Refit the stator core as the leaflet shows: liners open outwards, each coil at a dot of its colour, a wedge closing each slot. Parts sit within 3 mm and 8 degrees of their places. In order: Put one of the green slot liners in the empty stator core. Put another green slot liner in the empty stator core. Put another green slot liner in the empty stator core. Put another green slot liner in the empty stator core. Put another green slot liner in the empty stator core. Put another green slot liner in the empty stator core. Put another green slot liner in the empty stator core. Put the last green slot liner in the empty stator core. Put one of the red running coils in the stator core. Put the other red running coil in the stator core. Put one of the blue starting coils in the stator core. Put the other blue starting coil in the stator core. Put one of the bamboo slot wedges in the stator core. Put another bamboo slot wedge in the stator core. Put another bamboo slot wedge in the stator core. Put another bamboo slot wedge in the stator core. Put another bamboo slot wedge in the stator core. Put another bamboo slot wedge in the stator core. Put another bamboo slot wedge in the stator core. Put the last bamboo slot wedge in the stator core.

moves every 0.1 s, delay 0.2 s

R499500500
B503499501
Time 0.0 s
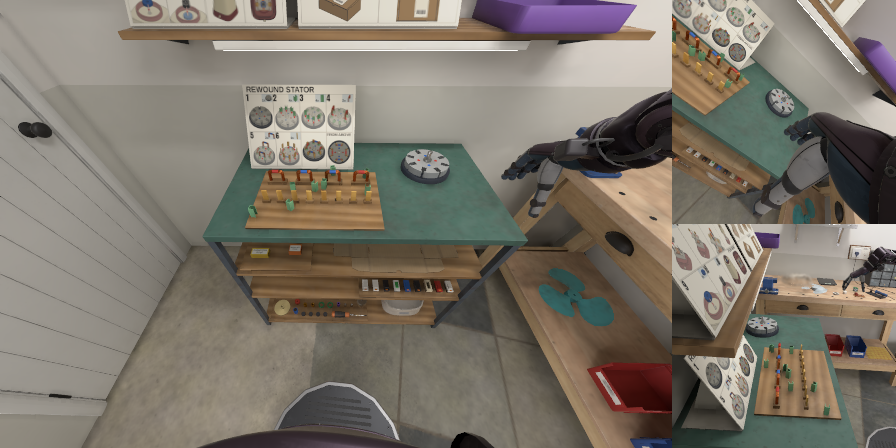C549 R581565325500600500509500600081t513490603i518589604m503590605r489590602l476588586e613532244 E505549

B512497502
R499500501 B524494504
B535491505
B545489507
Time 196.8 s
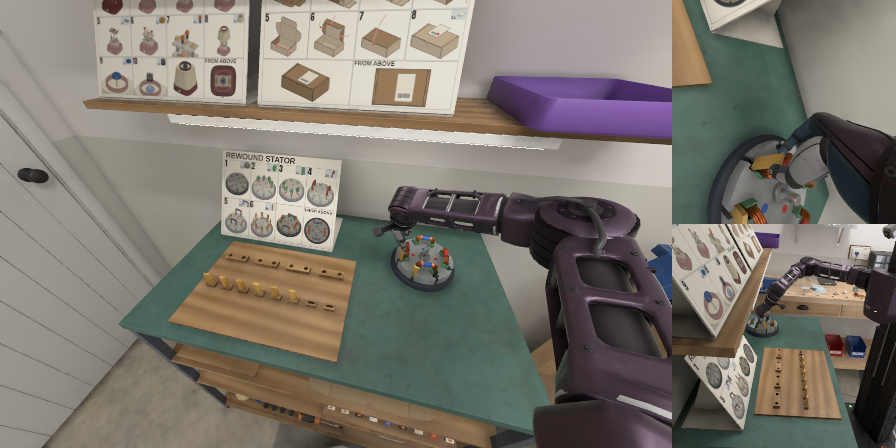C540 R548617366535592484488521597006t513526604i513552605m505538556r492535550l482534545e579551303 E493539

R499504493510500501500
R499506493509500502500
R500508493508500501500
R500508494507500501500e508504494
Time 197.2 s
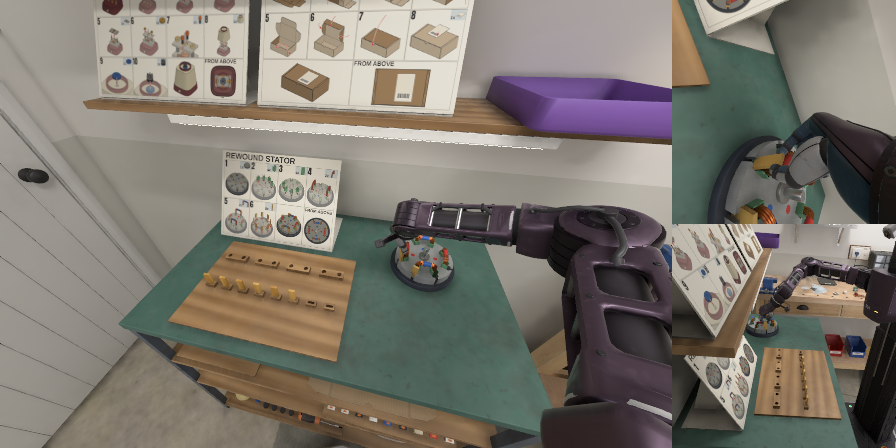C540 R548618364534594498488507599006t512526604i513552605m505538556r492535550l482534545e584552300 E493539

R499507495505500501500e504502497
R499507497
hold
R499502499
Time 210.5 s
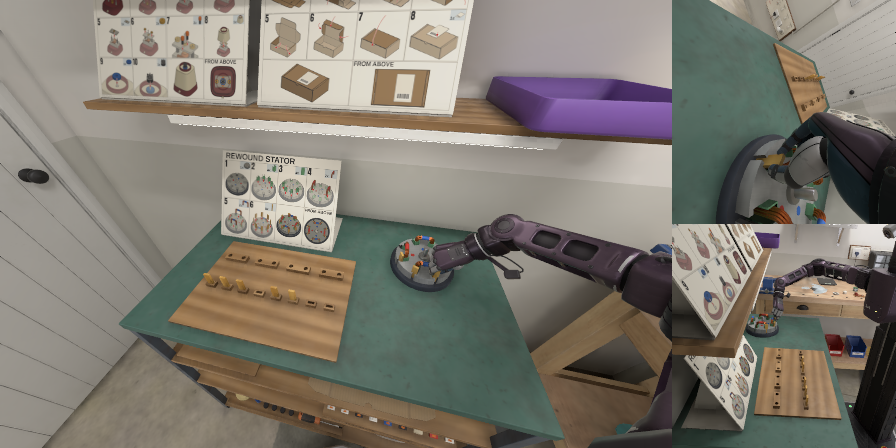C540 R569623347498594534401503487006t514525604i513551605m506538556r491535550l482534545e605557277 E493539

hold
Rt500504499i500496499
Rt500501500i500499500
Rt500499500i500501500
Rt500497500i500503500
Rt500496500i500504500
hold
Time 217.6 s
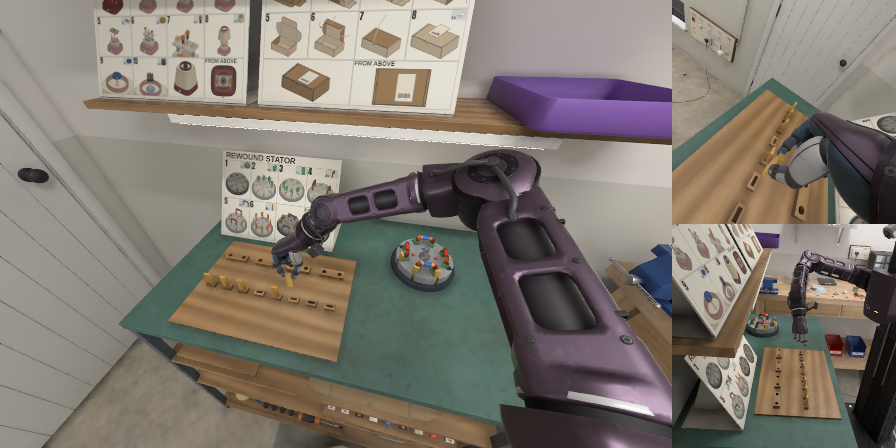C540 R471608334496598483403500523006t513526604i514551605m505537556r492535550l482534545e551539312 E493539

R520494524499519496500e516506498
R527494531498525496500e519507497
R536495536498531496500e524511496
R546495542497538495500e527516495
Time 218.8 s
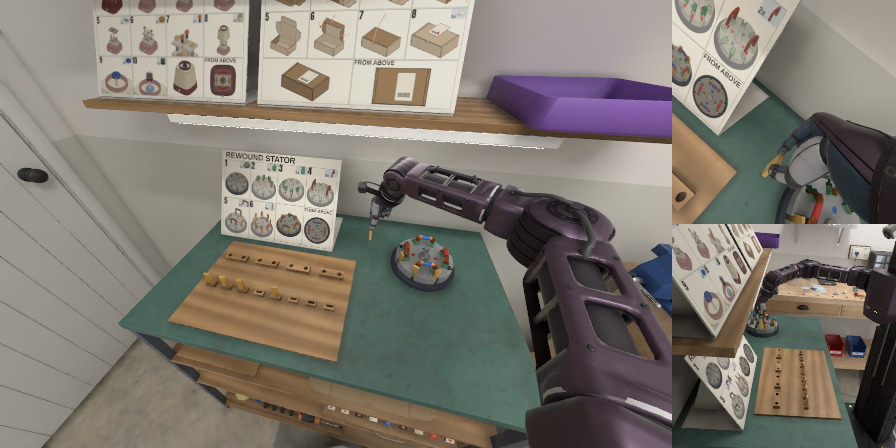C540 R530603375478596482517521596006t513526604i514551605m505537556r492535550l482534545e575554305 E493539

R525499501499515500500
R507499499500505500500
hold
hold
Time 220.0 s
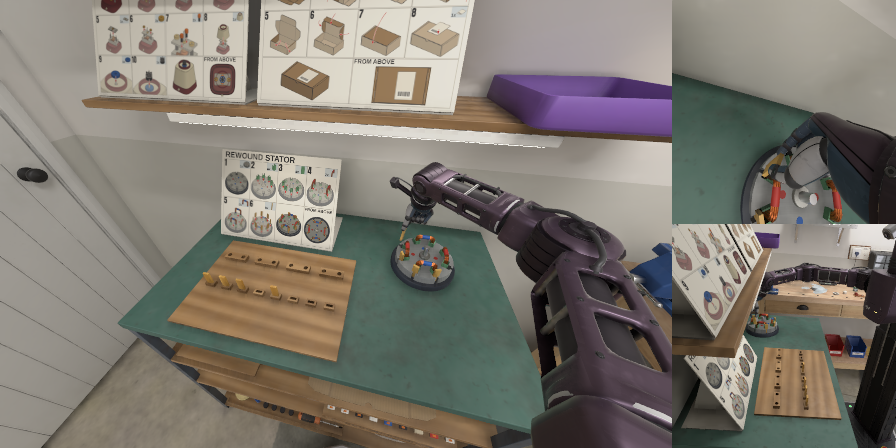C540 R553610379471595490558526577006t513526604i514551605m505537556r492535550l482534545e579559303 E493539

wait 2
R500501499499501501500
R501504498499502501500
R501506498499502501500
R501506498
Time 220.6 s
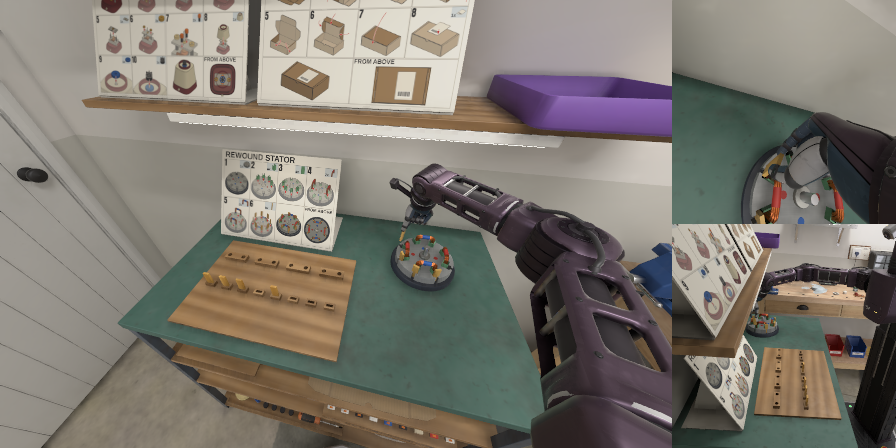C540 R553611379471595490559526577006t513526604i514551605m505537556r492535550l482534545e579559303 E493539

R501507497
R502508496
R502507496
R501505498
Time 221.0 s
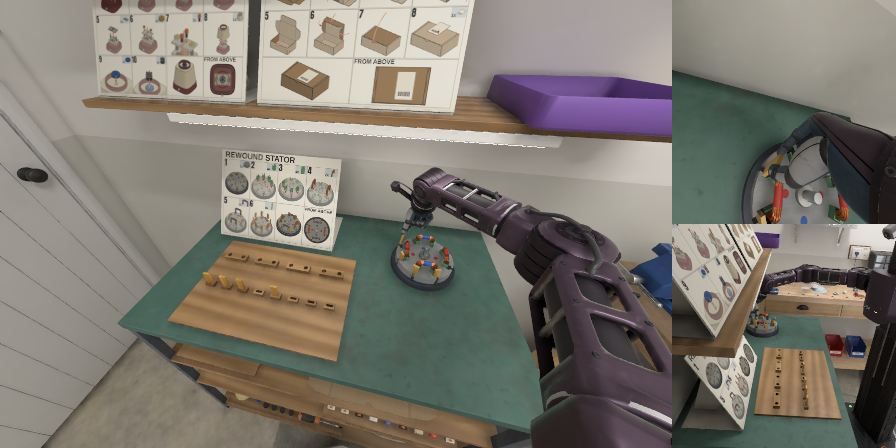C540 R553614379470595489560528575006t513526604i514551605m505537556r492535550l482534545e580561302 E493539

R501503500
R501501502
R500499500503500497500e501495500
R498499497506500495500
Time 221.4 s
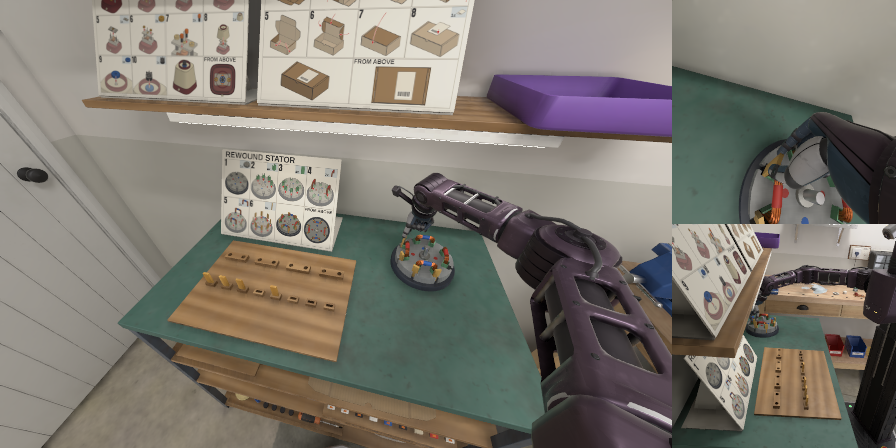C540 R555616379470595489560528575006t513526604i514551605m505537556r492535550l482534545e580562302 E493539

R496500494508500494500
R496502494508500494500
R496504494508500494500
R495506494508500494500
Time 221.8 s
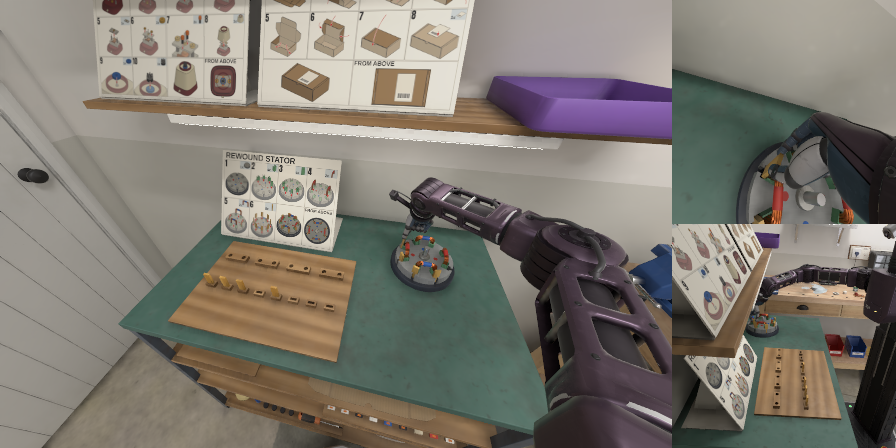C540 R554617378475597496561519577006t513526604i514551605m505537556r492535550l482534545e582561301 E493539

R495507495507500495500
R495507495506500496500
R496507497
R498507498502500499500
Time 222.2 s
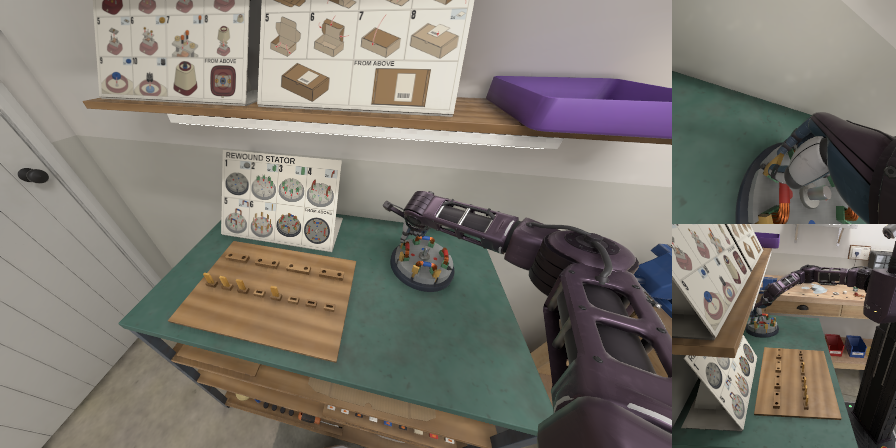C540 R553620377483598506562506578006t513526604i514551605m505537556r492535550l482534545e584563299 E493539

hold
R499501499
hold
hold
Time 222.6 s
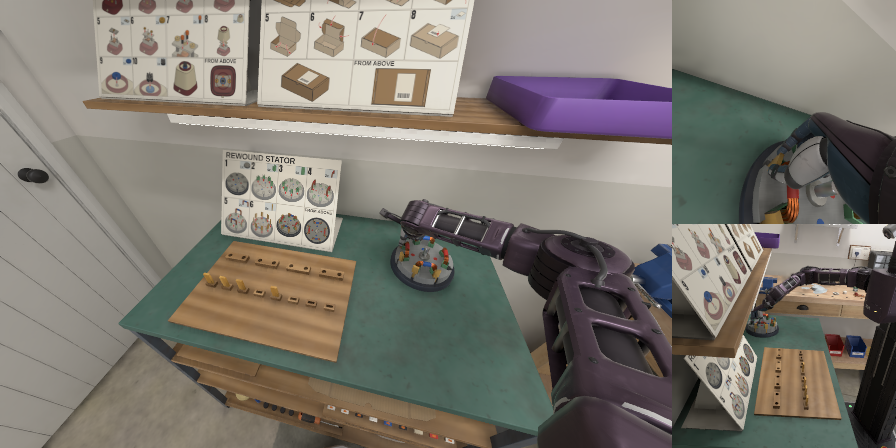C540 R552622376485598510562502578006t513526604i514551605m505537556r492535550l482534545e584564299 E493539

Rt501505499i500496499
Rt500502500i500499500
Rt500499500i500501500
Rt500497500i500503500
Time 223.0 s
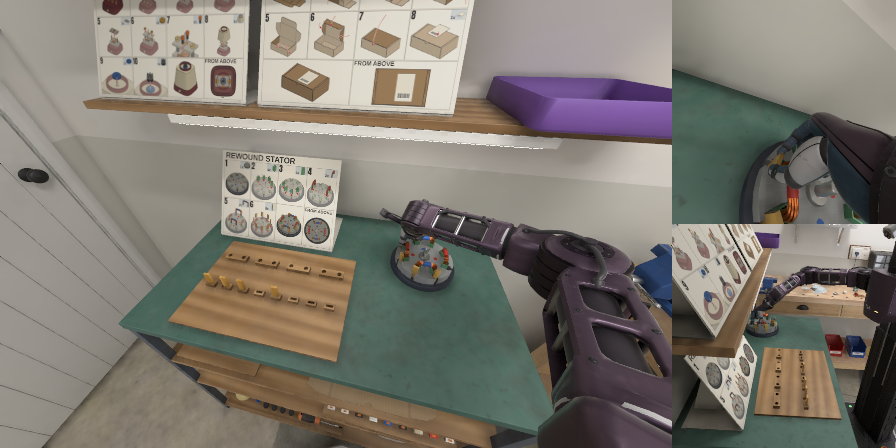C540 R552622376485598510562502578006t514525604i513551605m505537556r492535550l482534545e584564299 E493539

Rt500496500i500504500
Ri500503500
Rt500499500i500503500m500500502r500500502l500500501
Rt499500500i499502500r500498503
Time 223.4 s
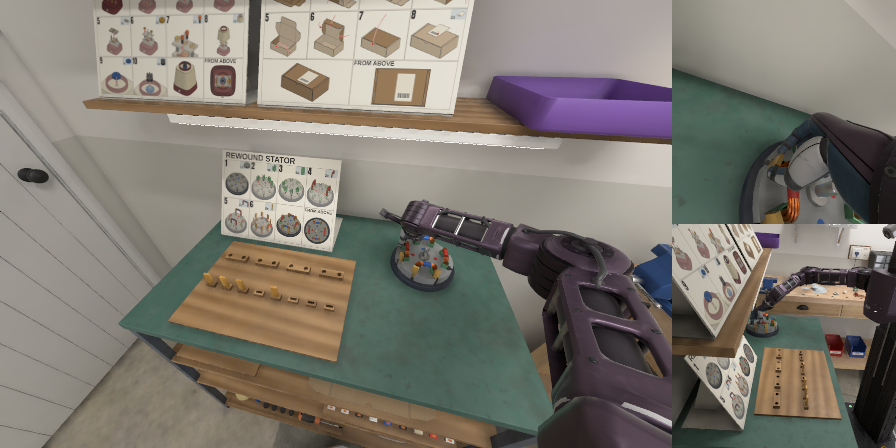C540 R552623376485598510562502578011t513522604i514555605m505537556r492535550l482534545e584564299 E493539

R499498499l500500501
R499491499m500500502r500499503l500500501
R498484498500499500500l500500501
R491478495500495500500m500500502l500500501
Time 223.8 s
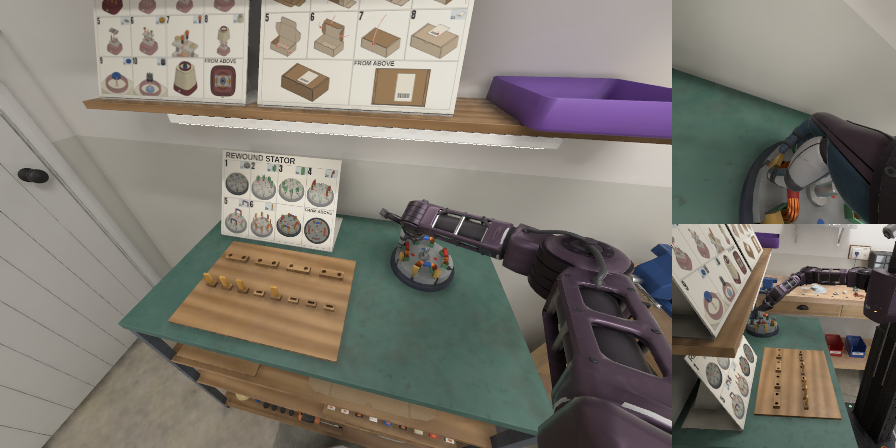C540 R552622376485598510562502578013t513522604i513557605m505537558r492533553l482534546e584564299 E493539

R483476492500489499500m500500502r500500501l500500501
R474482489500484499500r500500501l501499503
R469490487500482500500m500500502
R467496486500480500500e501497499
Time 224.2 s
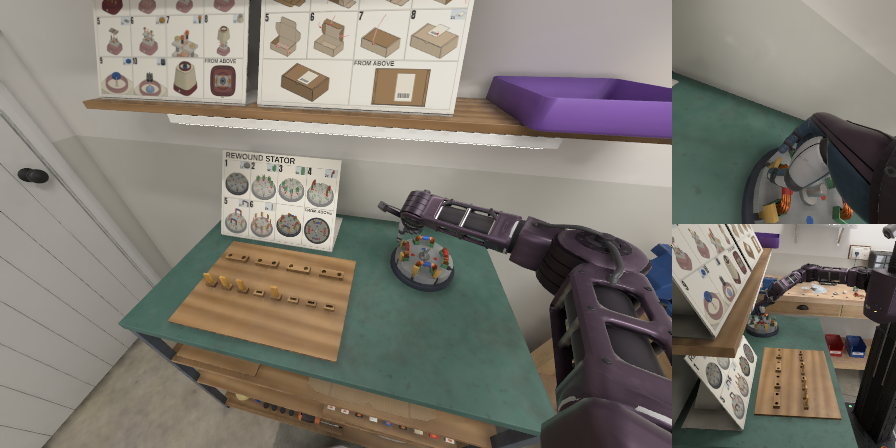C540 R548614374485598508554501584013t513522604i513557605m505536561r492533555l482534548e585561299 E493539

R468498485500480500500e499496501
R467499485500480500500
R467500485500480501500
R467500486500480501500
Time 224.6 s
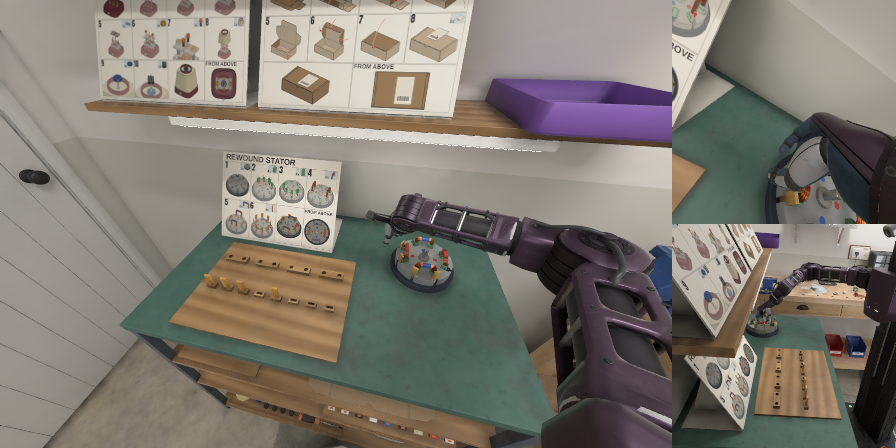C540 R535613369483599504529501596013t513522604i513557605m505536562r492533555l482533550e586561298 E493539

R467500485500480500500
R467500486500480500500
R467500485500480500500
R467500486500480500500e492497506
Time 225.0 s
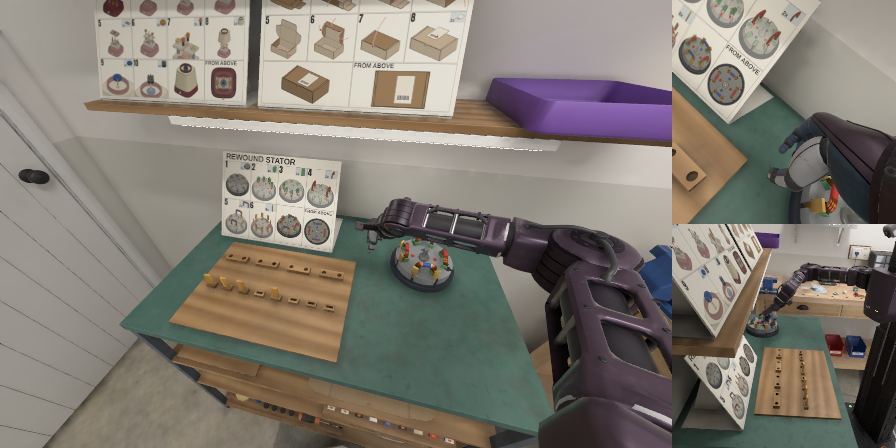C540 R522614363483599499501501600013t513522604i513557605m505536562r492533555l482533550e584561300 E493539

R467500486500480500500
R467499485500480500500
R468499485500480501500
R467500485500480501500
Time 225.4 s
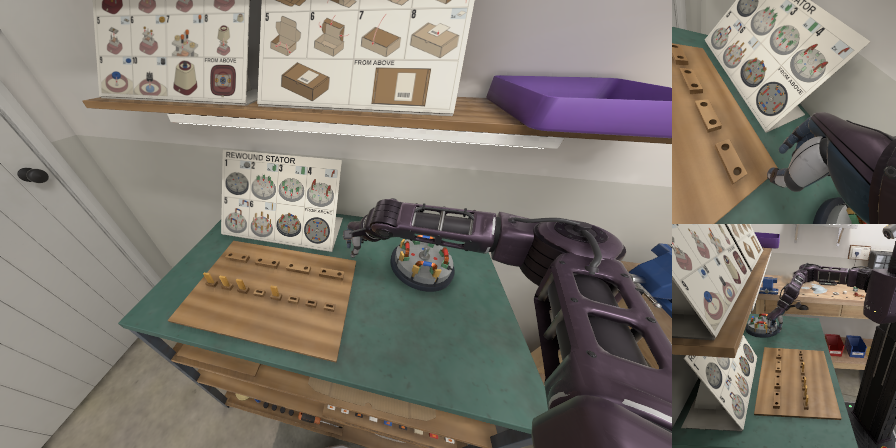C540 R508613357484599494472501596013t513522604i513557605m505536562r492533555l482533550e580560302 E493539

R467500486500480500500
R467500486500481500500
R467500486500480500500
R467500485500480500500e480499509
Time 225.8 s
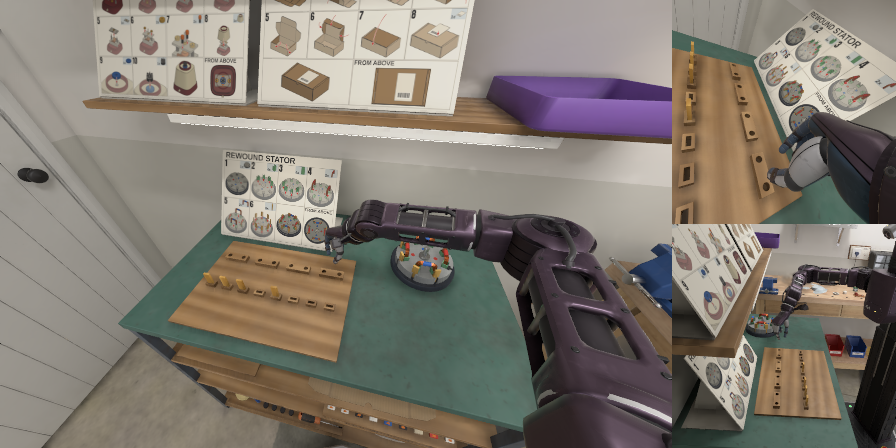C540 R495613352486599490446501584013t513522604i513557605m505536562r492533555l482533550e575560306 E493539

R467499485500480501500e478500509
R467500485500480501500e478502508
R467500485500480501500e476505508
R467500485500480500500e474503508
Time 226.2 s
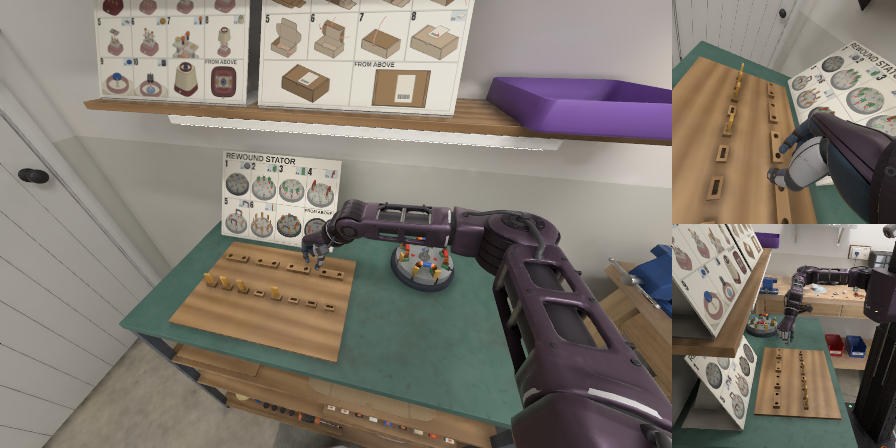C540 R482614346489598486425501566013t513522604i513557605m505536562r492533555l482533550e567561309 E493539

R467500485500480500500
R467501485500480500500
R468502485500481500500
R473503488500484500500
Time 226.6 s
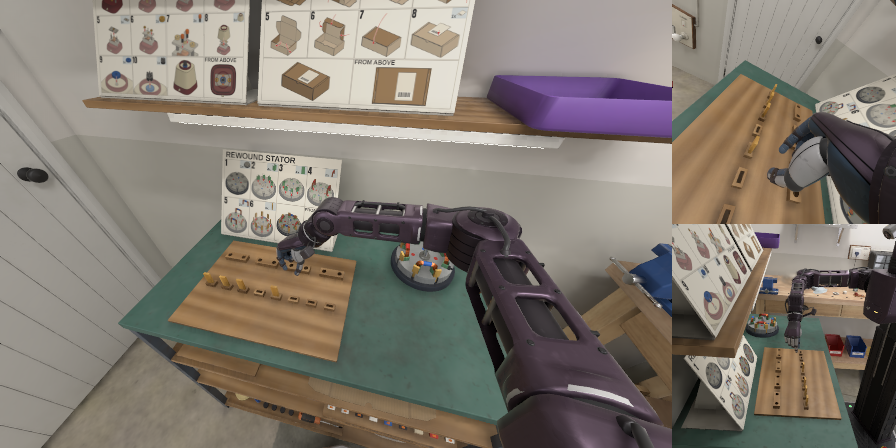C540 R469613340493598484409501542013t513522604i513557605m505536562r492533555l482533550e556561312 E493539

R479504490500488501500
R488502494500493501500
R496501497
hold
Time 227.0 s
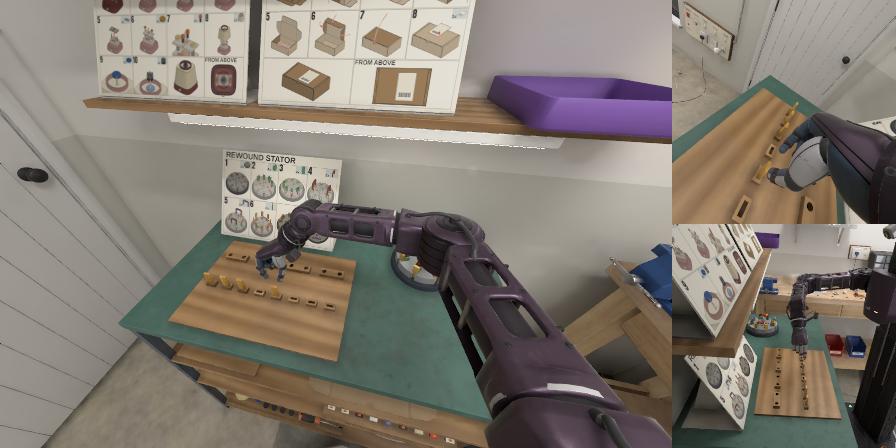C540 R459614336496598482402500522013t513522604i513557605m505536562r492533555l482533550e545565314 E493539

hold
hold
R499508499
R499517499
R499521499
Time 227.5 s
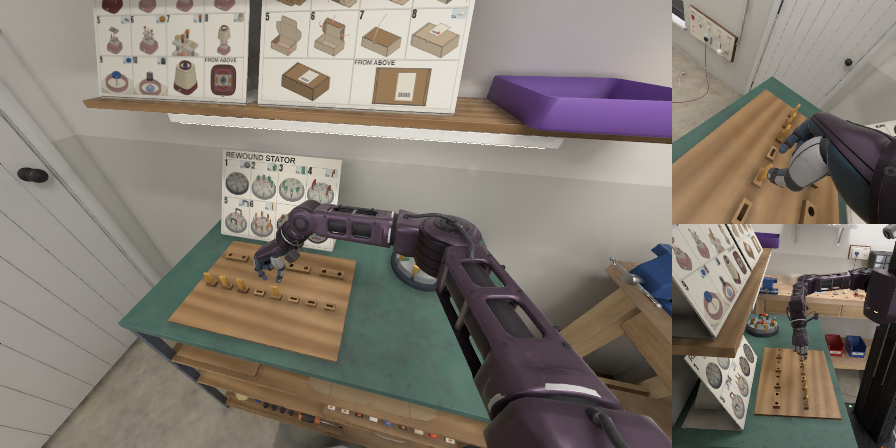C540 R459615336496598482402500521013t513522604i513557605m505536562r492533555l482533550e544566314 E493539

R499518499501501500500
R499514499
R500511499
R499506499
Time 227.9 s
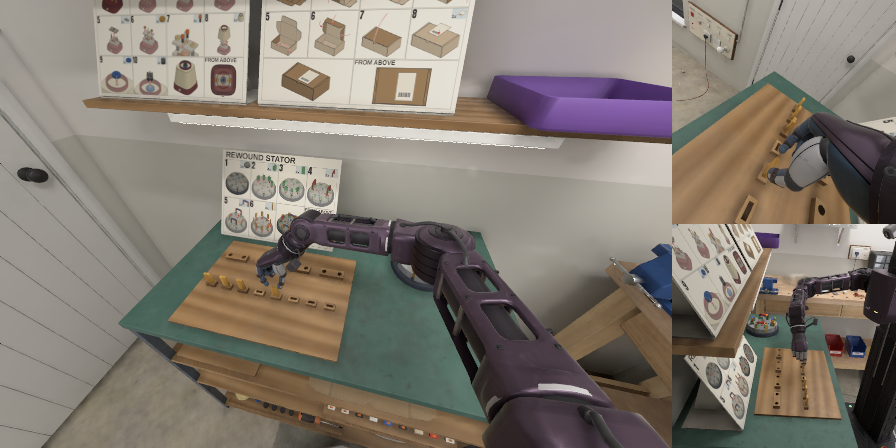C540 R459622336496598483402500522013t513522604i513557605m505536562r492533555l482533550e544570313 E493539

R499502499
hold
hold
hold
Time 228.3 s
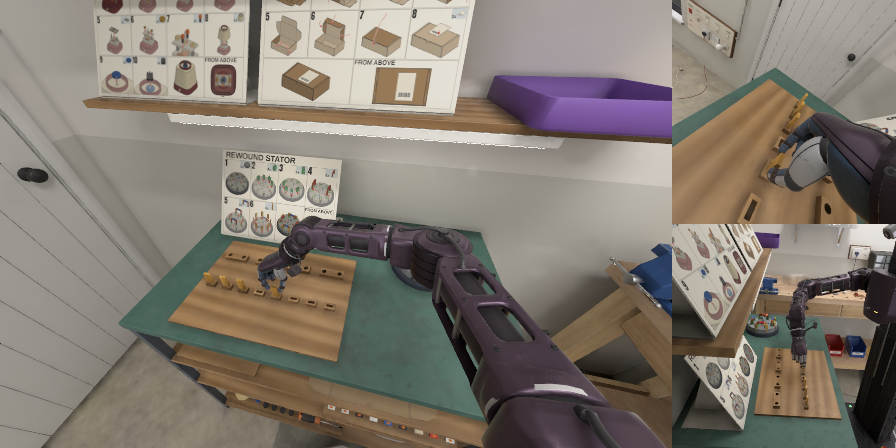C540 R459625336496598483402500522013t513522604i513557605m505536562r492533555l482533550e543572313 E493539

Rt500505500i500495500
hold
Ri500495500
Rt500503499i500496499
Rt500505498i501493498m500500498r500501498l500500498
Ri501494498m500500497r500500497
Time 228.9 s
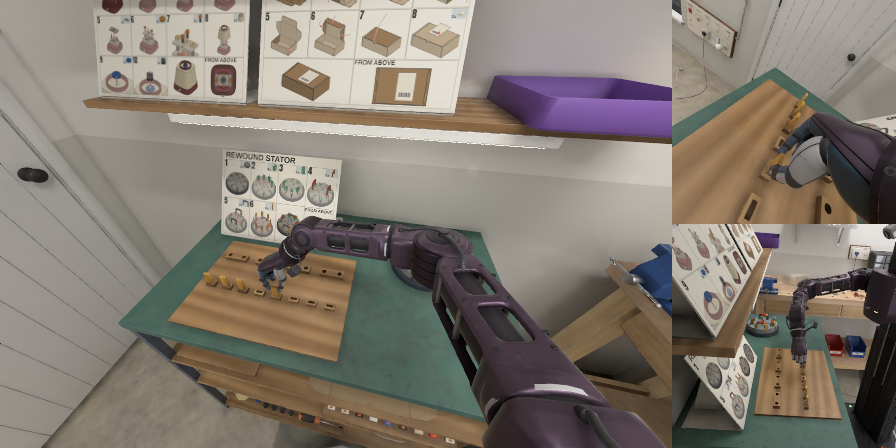C540 R459625336496598483402500522007t513525604i513553606m505536562r492533555l482533550e543572313 E493539

R499495499t501506499l500500498
R499488499m500500497r500500498l500500498
R500477499r500500498e502483503
R500466499m500500497l500500498
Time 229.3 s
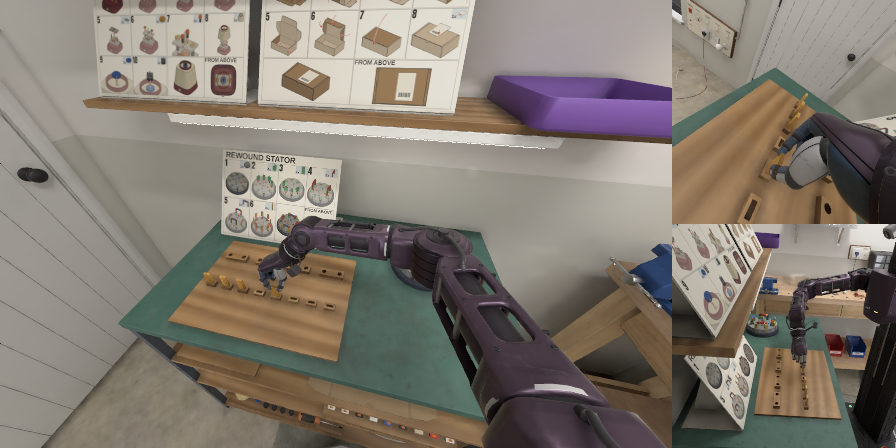C540 R459625336496598483402500522006t512526604i513551605m505537560r492533553l482533548e543572313 E493539

R508463500500503499500
R523469502499510498500
R536479504499517498500r500501499l500501499
R543489506499520498500
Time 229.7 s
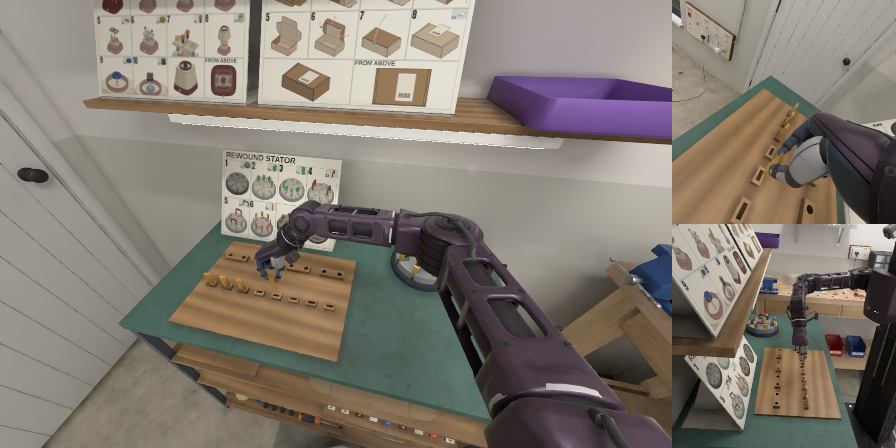C540 R460613336496599483403500524005t513526604i513552605m505537556r492533551l482533546e546564314 E493539

R543495506499520497500
R543498506499520497500e537488489
R543498506498520497500e535487487
R543498506498520498500
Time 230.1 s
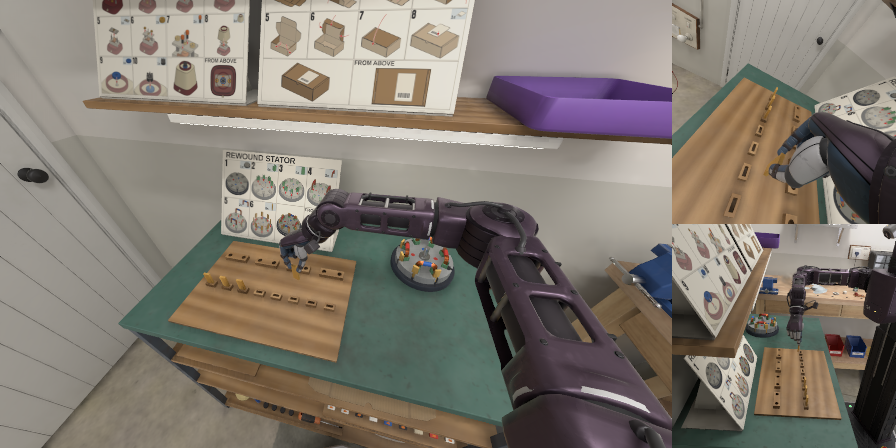C540 R476607339495598483412503548005t513526604i513552605m505537556r492534550l482534545e561558311 E493539

R543498506498520498500
R543498505498520497500
R543497505498520497500
R543497506498520498500
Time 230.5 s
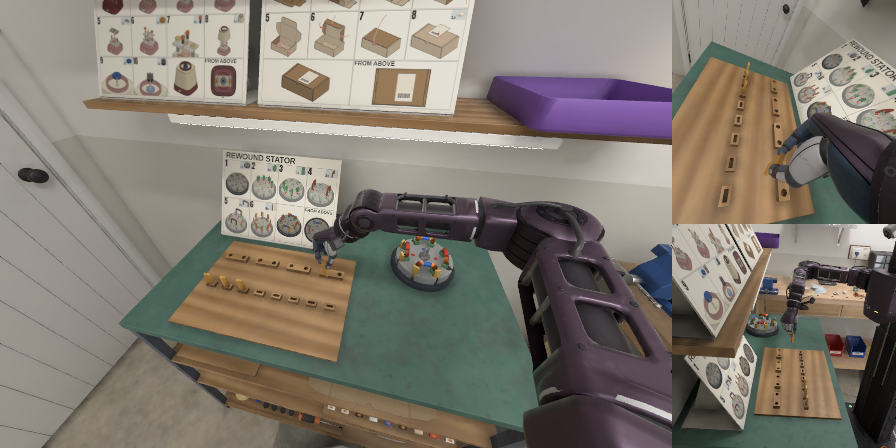C540 R494607342492598483429507571005t513526604i513552605m505537556r492534550l482534545e575554305 E493539

R543498506498519498500
R543498506498520498500e524496481
R543498506498520499500e522496481
R543498506497520499500e519496482
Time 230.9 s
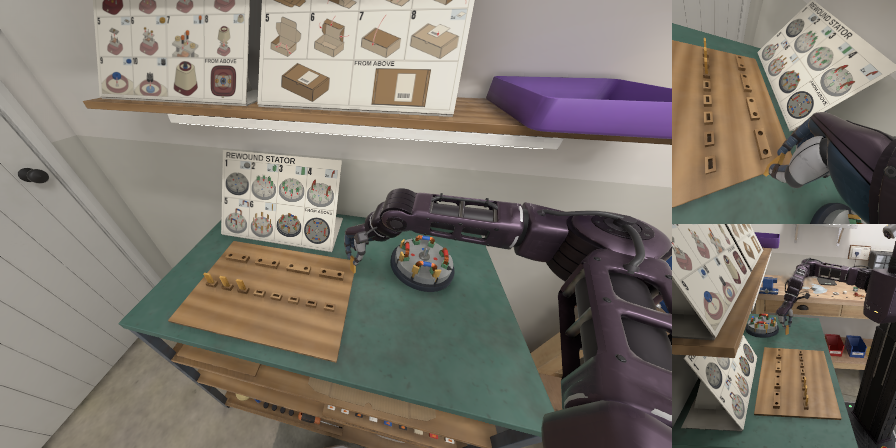C540 R512606344490598482452511587005t513526604i513552605m505537556r492534550l482534545e586554298 E493539

R543498506497520499500
R543498506497520499500
R543498506498520499500
R543498506498520499500
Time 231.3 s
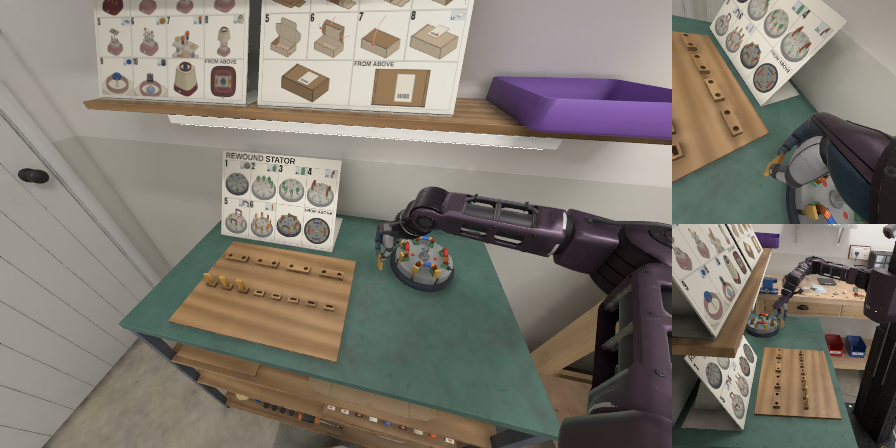C540 R530605347486597482479515597005t513526604i513552605m505537556r492534550l482534545e595552290 E493539

R543497506497520499500
R543497506497520500500
R543498506498520500500
R543498506498520500500
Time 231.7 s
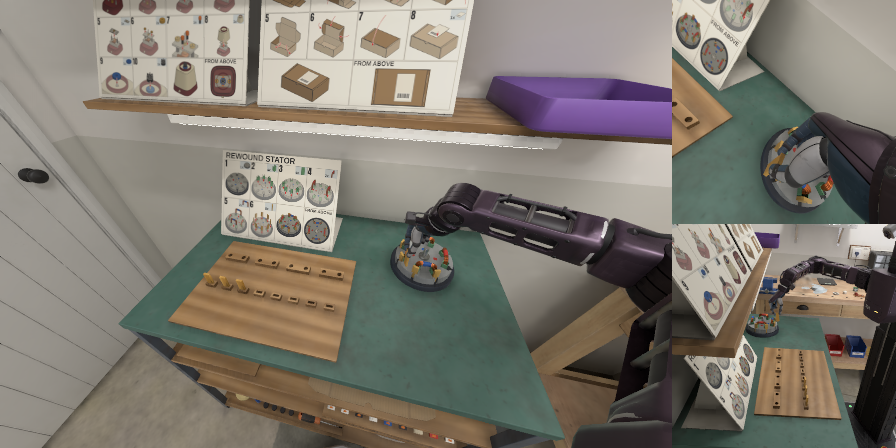C540 R548605350481597483507519598005t513526604i513552605m505537556r492534550l482534545e600553284 E493539

R543498506498520500500
R543498506497520500500e504497493
R542501506498519500500
R541506505498519501500
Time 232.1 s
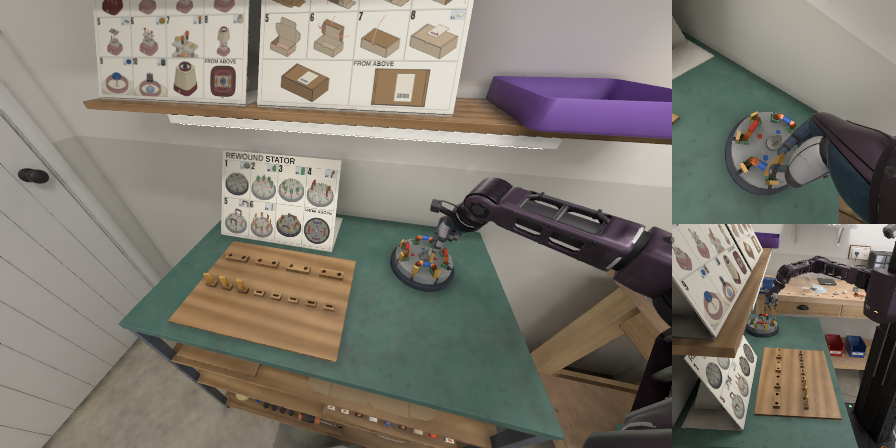C540 R566604353476596486535522591005t513526604i513552605m505537556r492534550l482534545e604554279 E493539

R532513503498515501500
R517518502499508500500
R505516500500503499500
R500508500
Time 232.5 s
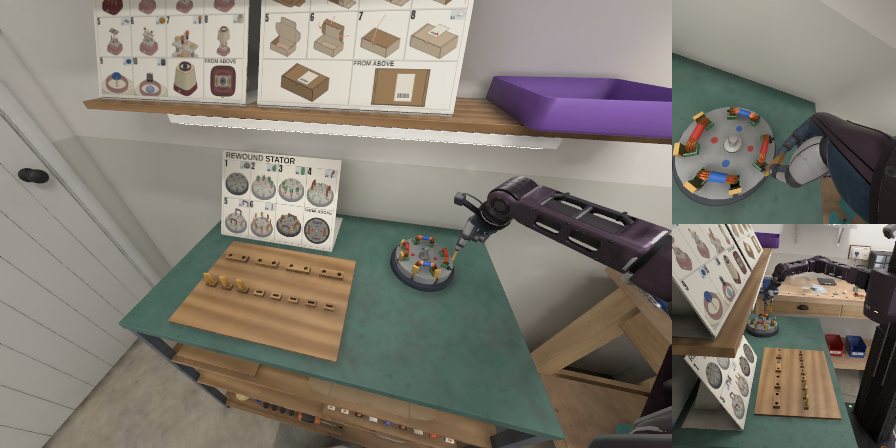C540 R582606355471595489556526579005t513526604i513552605m505537556r492534550l482534545e605554277 E493539

hold
hold
hold
hold
